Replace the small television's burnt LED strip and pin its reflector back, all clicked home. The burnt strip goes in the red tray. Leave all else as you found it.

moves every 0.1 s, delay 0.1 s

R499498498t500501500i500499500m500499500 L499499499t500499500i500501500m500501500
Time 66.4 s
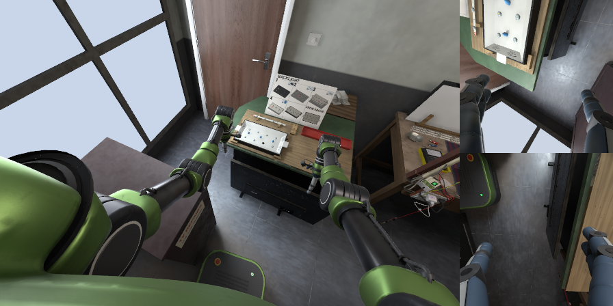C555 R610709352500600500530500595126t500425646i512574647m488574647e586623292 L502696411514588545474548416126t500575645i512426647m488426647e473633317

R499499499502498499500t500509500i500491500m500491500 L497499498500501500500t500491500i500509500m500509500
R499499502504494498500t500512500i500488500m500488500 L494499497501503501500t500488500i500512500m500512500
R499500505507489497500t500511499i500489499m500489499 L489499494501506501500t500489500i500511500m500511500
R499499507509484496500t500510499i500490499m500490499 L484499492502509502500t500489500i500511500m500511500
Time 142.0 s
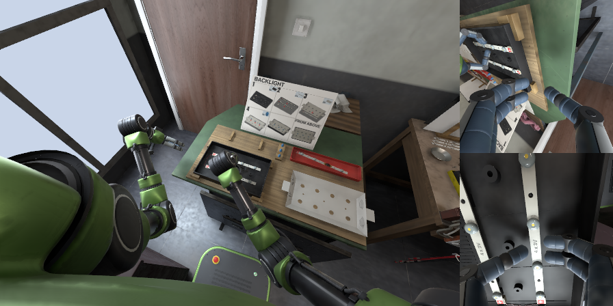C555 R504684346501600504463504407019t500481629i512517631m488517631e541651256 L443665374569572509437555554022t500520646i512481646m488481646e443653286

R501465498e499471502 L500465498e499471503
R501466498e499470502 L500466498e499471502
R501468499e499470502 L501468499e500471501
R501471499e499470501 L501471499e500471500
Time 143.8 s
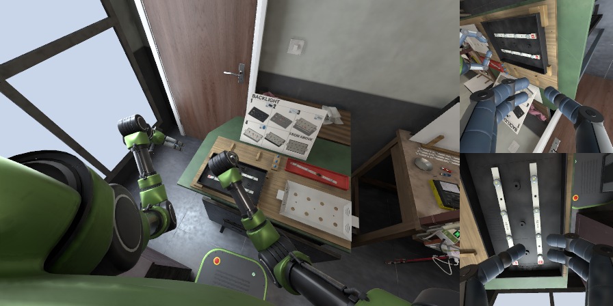C555 R504685346501600504463504407050t500466642i512533642m488532642e541651256 L443665374569572509437555554022t500520646i512481646m488481646e443653286

hold
Rt500485498i500516498m500516498
Rt500493498i500505498
Ri500502499m500502499
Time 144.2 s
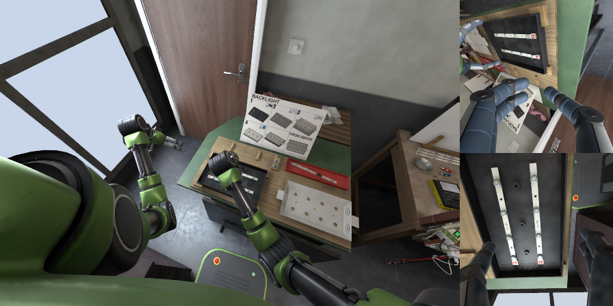C555 R504685346501600504463504407126t500427646i512573647m488574647e541651256 L443665374569572509437555554022t500520646i512481646m488481646e443653286

R503499498500501500500t500503499i500496499m500496499 L502499498
R513500494500504501500t500512500i500489500m500488500 L510503496499500501500
R527502490500508503500t500512500i500489500m500489500 L521508494496500502500
R545504484500513506500t500511500i500489500m500489500 L536513490494500503500
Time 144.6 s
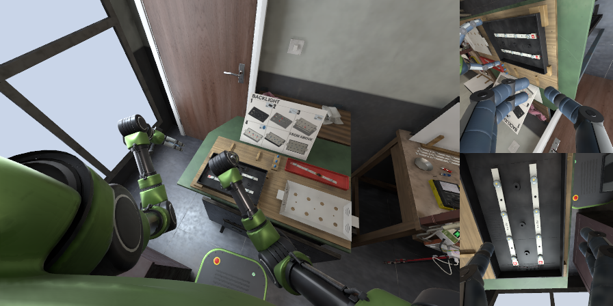C555 R506685345501600504461504408115t500434646i512565647m488565647e543652254 L444666373569572508436555554022t500520646i512481646m488481646e445653286

R559506479499516508500t500511500i500489500m500490500 L547518487491500504500
R568506476499518508500t500511500i500489500m500489500 L554521485490500504500
R571506475499520508500t500511500i500489500m500489500 L557523484489500504500
R571506475499520508500t500511500i500489500m500489500 L557524484489500504500
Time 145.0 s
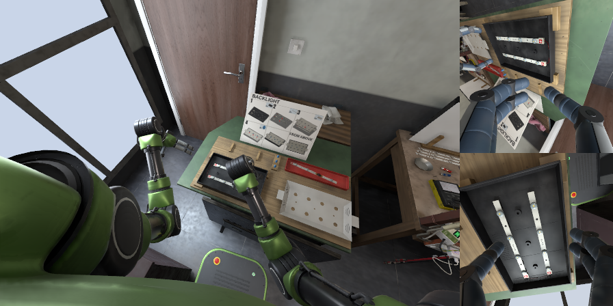C555 R526687338492600504444498417085t500449646i512551647m488551647e552656245 L460673369566575500434558548022t500520646i512481646m488481646e450655283

R571507475499521509500t500511500i500489500m500489500 L557524484489500505500
R571507475499520509500t500511500i500489500m500489500 L558524484489500505500
R572507475499520509500t500512500i500489500m500489500 L558524484489500505500
R572506475499520508500t500512500i500488500m500488500 L559522484490500504500
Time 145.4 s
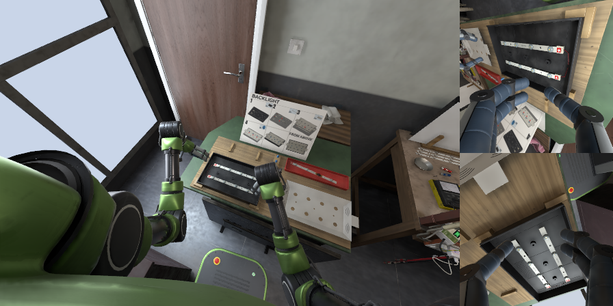C555 R546689332484599505429492430062t500461646i512539647m488539647e558658234 L476680365562578492431559542022t500520646i512481646m488481646e455655281

R572506475498520508500t500512500i500488500m500488500 L559521483490500504500
R571505475497520509500t500513500i500487500m500487500 L559519482491500503500
R571505475497520509500t500502499i500498499m500498499 L559518481492500503500
R571505475497520509500t500505499i500496499m500496499 L559515480493500503500
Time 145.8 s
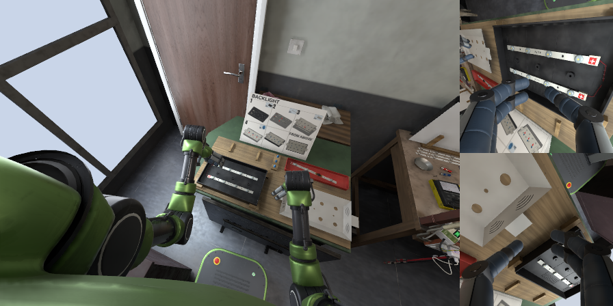C555 R568691324475597507417483448033t500475646i512525647m488525647e560658228 L494687360558579483428560535022t500520646i512481646m488481646e459655281

R571505475496520509500t500504500i500496500m500495500 L559513479495500502500
R571505475496521510500m500495500 L559510478496500502500
R572504475495520510500i500495500m500495500 L560508477497500501500
R572504475495520510500t500503499i500497499 L560506476
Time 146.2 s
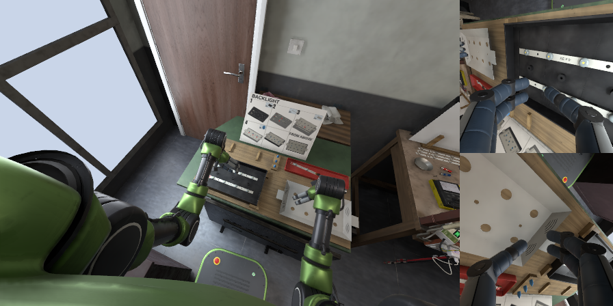C555 R593693316465593511409469471024t500479646i512521647m488521647e562658229 L515691352556580478426560531022t500520646i512481646m488481646e464655281

R572503475495520510500t500501500i500498500 L560504476
R571503475494520510500 L559503475
R571502475494520511500t500499500 L559502475
R571502474494520511500 L559502474
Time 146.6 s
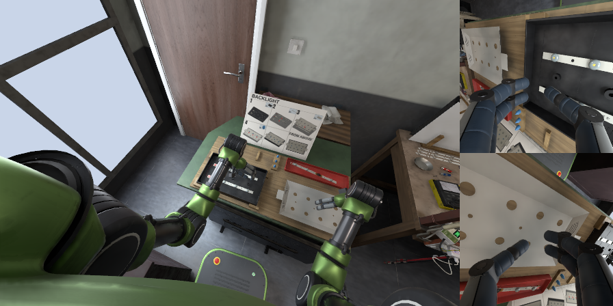C555 R613694309458590513409459490022t500480646i512519647m488519646e569657236 L532693346555580478426560531022t500520646i512481646m488481646e469654281

R571502474494520511500 L559501474
R571502474494519511500 L559501475
R570502475494519511500 L557502475
R566503477494518510500 L552503477
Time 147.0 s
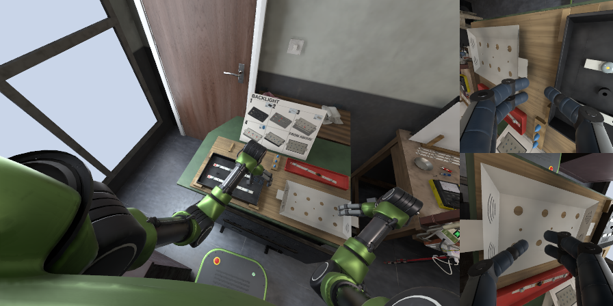C555 R635695302449584518416447512022t500480645i512519647m488519646e583653242 L551694338555580478426560531022t500520646i512481646m488481646e476652282

R558505479494516509500 L544506480
R541511484496512507500 L530511486
R524516490 L516516492
R510514495499504501500 L506513497
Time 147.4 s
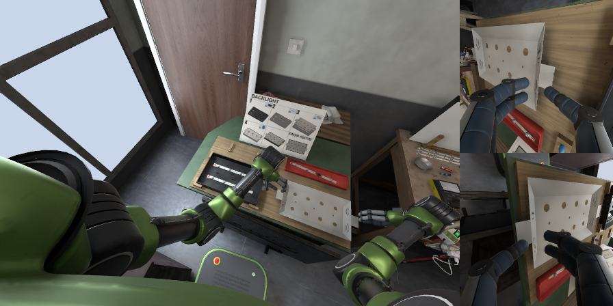C555 R653698295444579523426439529022t500480645i512519647m488519646e596648245 L564697332555580478426560531022t500520646i512481646m488481646e481650282

R503508498
hold
hold
L499500499
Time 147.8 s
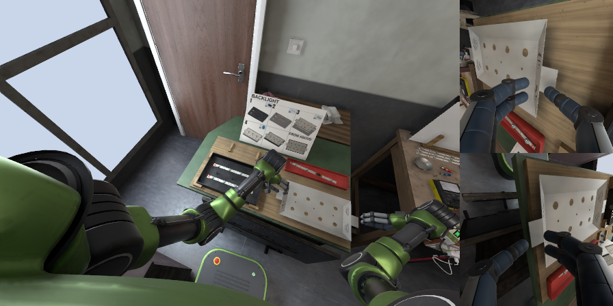C555 R655700295444580523426439530022t500480645i512519647m488519646e597648245 L565699332556580478426560531022t500520646i512481646m488481646e482650282

hold
hold
hold
R497499500 L497499499
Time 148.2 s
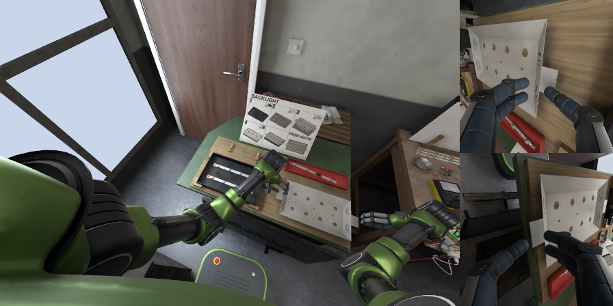C555 R655700295444580523426440530022t500480645i512519647m488519646e597648246 L565699332556580478426560531022t500520646i512481646m488481646e482650282

R496499500 L496499500
hold
hold
hold
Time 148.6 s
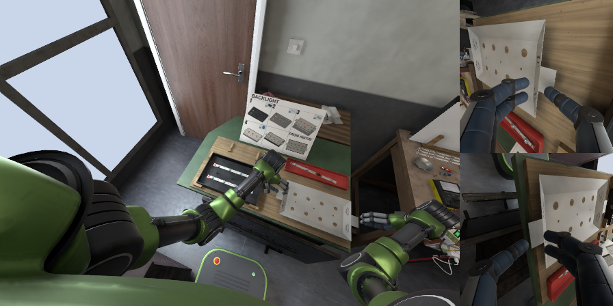C555 R654701295444580523426440530022t500480645i512519647m488519646e596648245 L565699332556580478426560531022t500520646i512481646m488481646e481651282

hold
R496507501 L497508499499500500500
R493515502 L495517500
R489521503500499500500 L494523499
R487521504 L496524499
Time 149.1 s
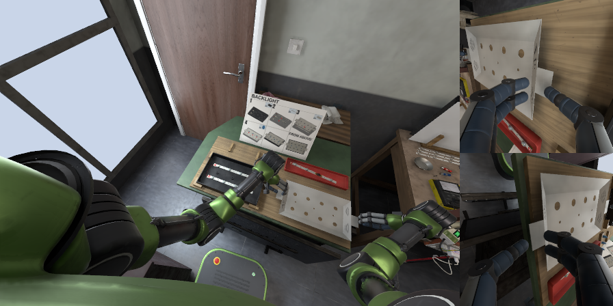C555 R652705296444580523426439530022t500480645i512519647m488519646e595648245 L564704332556580477426560530022t500520646i512481646m488481646e481651282

R484515505 L503517496
R483508505t500504500i500495500m500496500 L509510495t500495500i500503501m500503501
R486503504m500495500 L510503495i500504501m500504501
R490500503t500504500i500495500 L507500496i500505500m500504500
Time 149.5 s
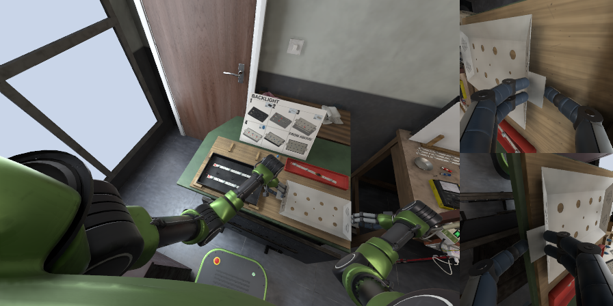C555 R648708298444580523426440530016t500482645i512515647m488515647e592650245 L566708331556580477426560530016t500516646i512484647m488484647e482650282

Rt500501499i500499499m500499499 Lt500497499i500502499m500502499
Rt500505498i500497499m500498499 L501500498i500502500m500502500
Ri500498499 Li500501500
Lt500496499m500501500
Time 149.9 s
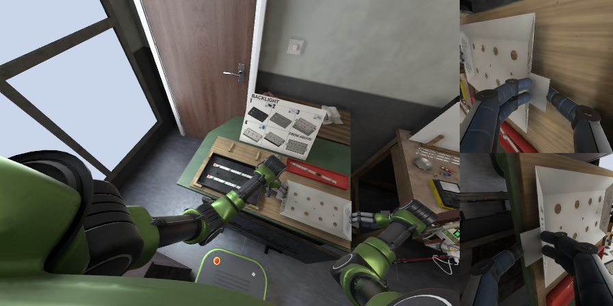C555 R647708298444580523426439530014t500483645i512514646m488514646e591650245 L567708330556580477426560530013t500516646i512487646m488486646e482650282

Lt500493498i500503499m500503499
hold
Lt500494498m500502499
Li500502499
L499498499t500495498
R498494499 L499494499
R498489499 L499489499
R498483499 L499483499t500494498i500503499m500503499
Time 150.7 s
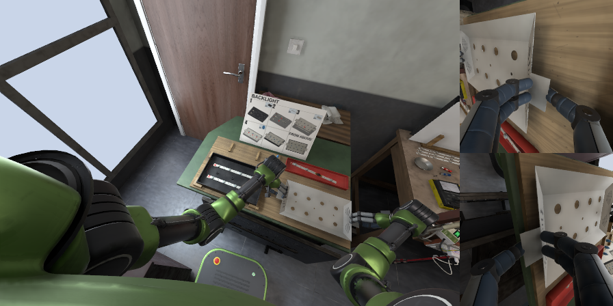C555 R647707298444580523426439530014t500483645i512514646m488514646e591650245 L567707330556580477426560530012t500516645i512486646m488486646e482650282

R498479500 L499477499
R496474501 L495474501
R492472503 L489473504
R479477507 L475480509
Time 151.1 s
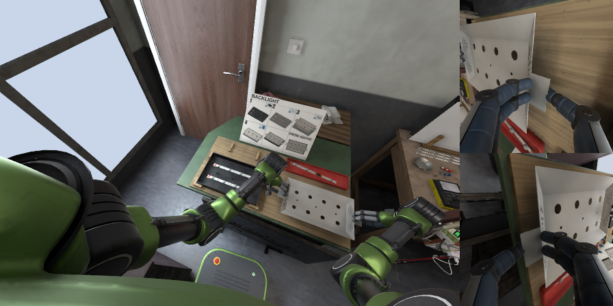C555 R646699299444580523426439530014t500483645i512514646m488514646e591650245 L565698331556580477426560530012t500515645i512486646m488486646e482650282

R466484512 L463488514
R455492517 L453495518
R450495519 L448498520
R447498520 L446499521
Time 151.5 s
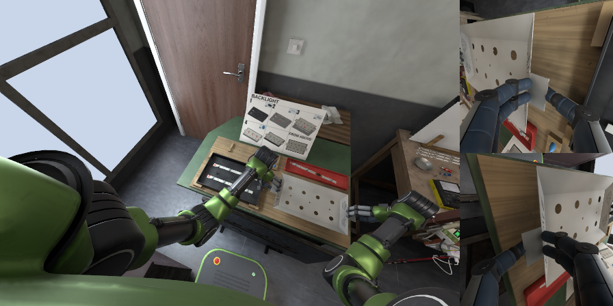C555 R634696303444580523426440530014t500484645i512515646m488515646e584653244 L553697336556579477426561530012t500515645i512486646m488486646e476652281

R446499521 L445499521
R443499523 L442499523
R438499524 L437499525
R433499526 L433499527
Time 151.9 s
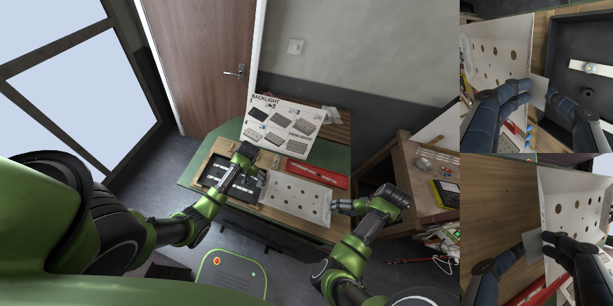C555 R617696310444580523426440530014t500484645i512515646m488515646e576655242 L536696343556579477427561530012t500515645i512486646m488485646e469654280

R431499527 L431499527
R430499528 L430500527
R429499527 L430500527
R429499528 L431500527
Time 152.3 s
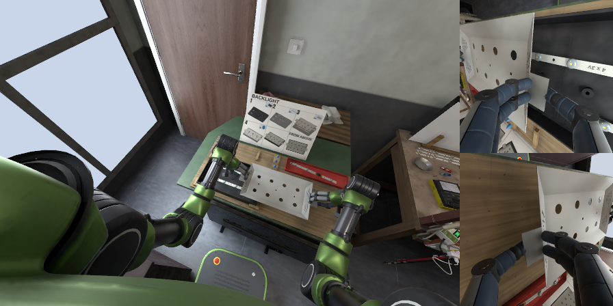C555 R596696319444580523426440530014t500484645i512515646m488515646e569656240 L515697352556579477427561530012t500515645i512486646m488486646e464655281

R429499528 L431499527
R429499528 L432499527
R429499528 L432499527
R429499527 L432500527
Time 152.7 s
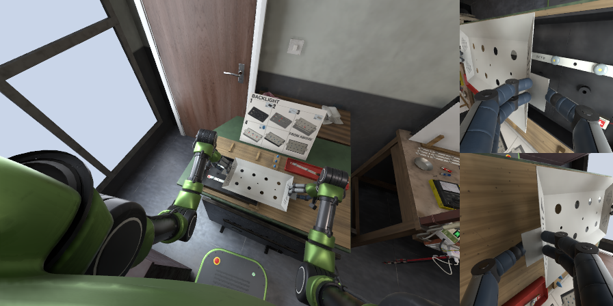C555 R571696330444580523426440530014t500484645i512515646m488515646e565657240 L490696362557579477427561530012t500515645i512486646m488486646e459654285

R430499527 L433500526
R435501525 L439501524
R444504521 L448504520
R461510514 L465510514
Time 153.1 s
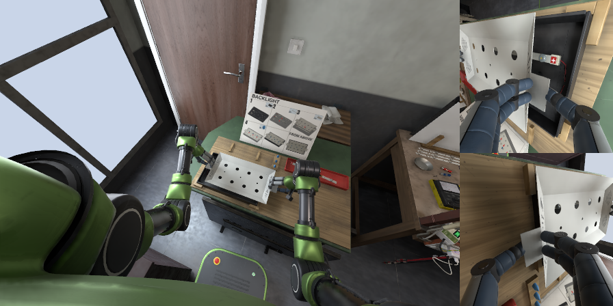C555 R553697337444580523426440530014t500483645i512514646m488514646e562656244 L473697369557579477427561530012t500515645i512487646m488486646e454652291

R478516508 L482516507
R491514502 L494514502
R497509500
hold
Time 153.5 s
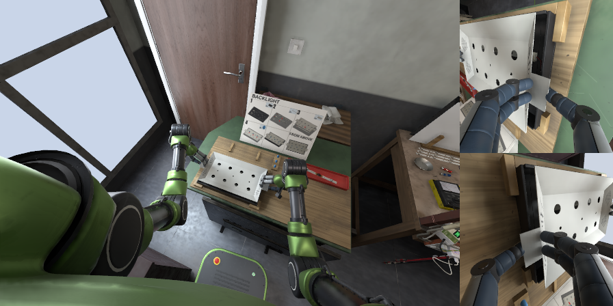C555 R547701339444580523426440530014t500483645i512514646m488514646e561656246 L467701372556579477427561530012t500515645i512487646m488487646e453651293

hold
hold
hold
R501503499500501500500 L504503498
R501506498 L504506498
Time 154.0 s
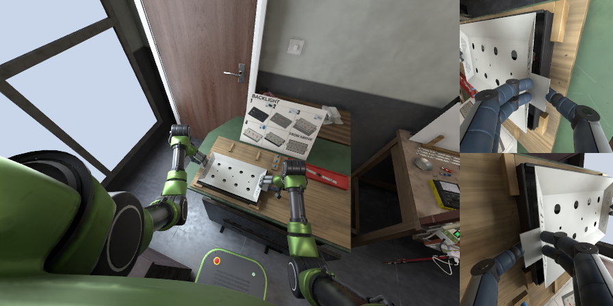C555 R547702339444580523426439530014t500483645i512514646m488514646e561656246 L467702372556579477426561530012t500515645i512487646m488487646e453651293

R501508498 L504508498
R500508498 L504508498
R500508499 L504508499
R500508499 L504507499
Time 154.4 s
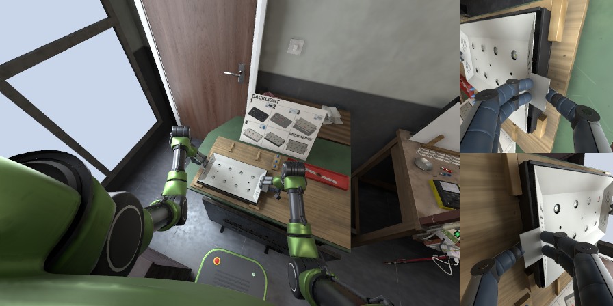C555 R547704339444579523427439531013t500484645i512514646m488514646e561656245 L468704372556579477427561530012t500515645i512487646m488486646e453651293

L503505499
Rt500504499m500498500
R501501499
Ri500498500
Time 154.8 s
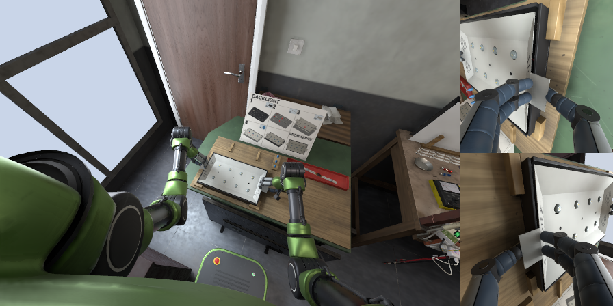C555 R547706339444579523427439531013t500485645i512514646m488514646e561656245 L468705372556579477427561530012t500515645i512486646m488486646e453651293

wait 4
R502500499
hold
R502500498
hold
hold
hold
R501499499t500501499i500498499m500498499 L502500498t500497499i500502499m500502499
R501498499t500501500i500499500m500499500 L502498498t500499500i500501500m500501500
Rt500499500i500501500m500501500 Lt500501500i500499500m500499500
R502498498t500497500i500503500m500503500 Lt500503500i500497500m500497500
R507498496i500503500m500503500 L496499501t500503499i500496500m500496500
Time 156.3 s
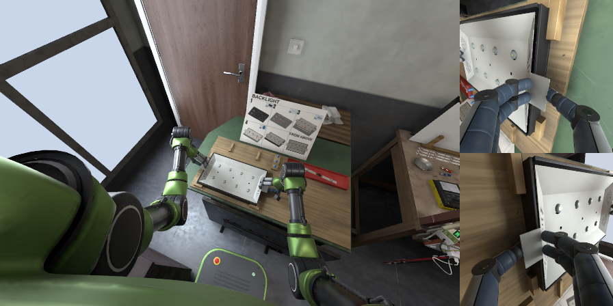C555 R548705339444579523427439531015t500484645i512515647m488516647e561656245 L468705372556579477426561530014t500517646i512486646m488486646e453651293

R512497494 L490498503
R515492493 L486493505t500501500i500499500m500499500
R515486493 L486486505t500501500i500499500m500499500
R511478495t500499500i500501500m500501500 L490478504i500499501m500499501
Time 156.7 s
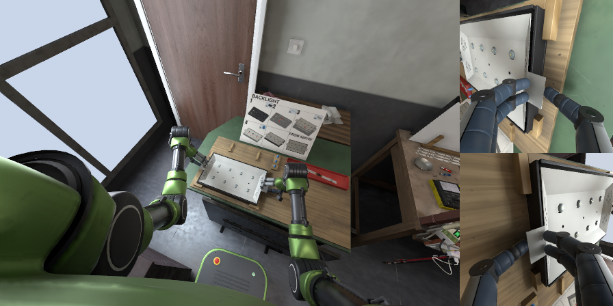C555 R552704337444580523427439531019t500482645i512518647m488518647e561656244 L464704373556580477426561530020t500519645i512483646m488482646e452650294

R507474497500499499500t500499501 L493474502t500501500
R506478504501495497500t500499501 L495478500502500500500
R506486512502491494500 L494486499503500499500i500499500
R508493520503486491500t500499500 L493492499504500498500
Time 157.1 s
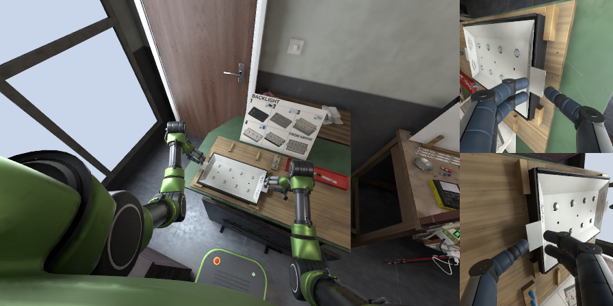C555 R554697337445580522425441529021t500481645i512519647m488519647e562656246 L462697374556580478426560531022t500520645i512481647m488481647e451650295

R509496526505483488500 L492495499504500498500
R510496529505481486500 L490495499505500498500
R510497530506480486500 L489495499506500498500
R511497530506479486500 L489495498507500497500
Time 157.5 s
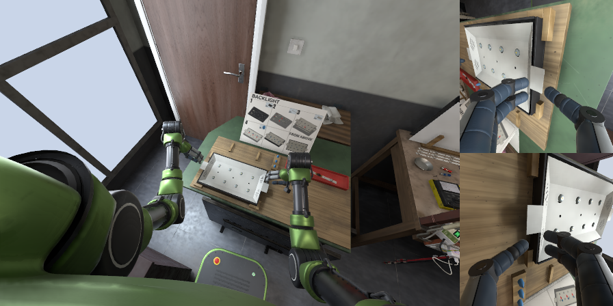C555 R557696345452586517414450511022t500480645i512519647m488519647e562653254 L460696374558580481428560534022t500520645i512481647m488481647e450651293

R511497530506479486500 L489494498507500497500
R511497530506479486500 L489495497507500497500
R510497530505478486500 L488494499507500497500
R510498529505478487500 L488495498507500497500
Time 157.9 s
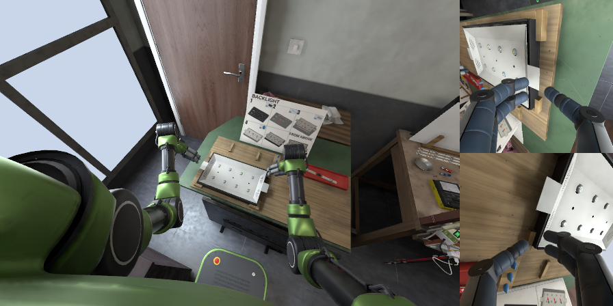C555 R560696355462592512408463488022t500480645i512519647m488519647e561650262 L456694374560579487430560538022t500520645i512481647m488481647e449652289

R510499529504478488500 L488495498507500497500
R511500528504478489500 L489495498507500498500
R510500527504477489500 L489494498507500498500
R510500527504477489500 L489495498507500498500
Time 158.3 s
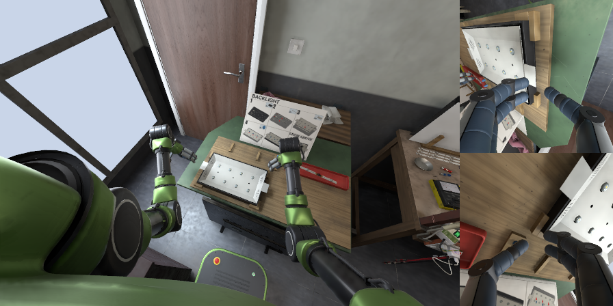C555 R564696365472596507410476464022t500480645i512519647m488519647e561647269 L452693374563578493431559543022t500520645i512481647m488481647e448653286

R510500526503476490500 L489495498507500497500
R510501526502476490500 L488495499507500497500
R510501526502476491500 L488495499507500497500
R509502525502476491500 L488495498506500497500
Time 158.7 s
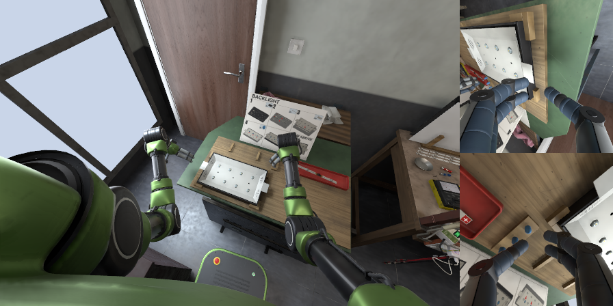C555 R567696374483598503423488438022t500480645i512519647m488519647e561643275 L448691374565576500433557548022t500520645i512481647m488481647e447654284

R509502525502476492500 L489495498506500497500
R509502525501476491500 L489495498506500498500
R510502524501477491500 L490495498507500498500
R510502524501477492500 L491495498506500498500
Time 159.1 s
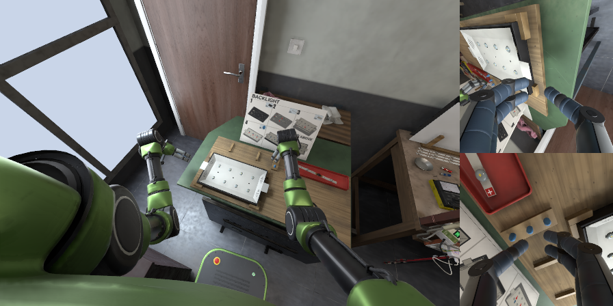C555 R570697382490600500438494421022t500480645i512519647m488519647e562639282 L445690374567574504435556551022t500520645i512481647m488481647e446654281

R509503523501478492500 L492496499505500498500
R508507518501482494500 L494496499504500498500
R505511513501487496500 L495497499
R504509506501492498500 L497498499502500499500
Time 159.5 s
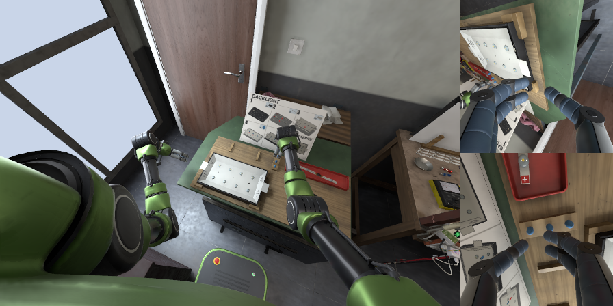C555 R573699389499600499458499409022t500480645i512519647m488519647e563634287 L442689374569572508436555554022t500520645i512481647m488481647e445655280

R502506502501496499500
R501501500 L500499498501500500500
hold
hold
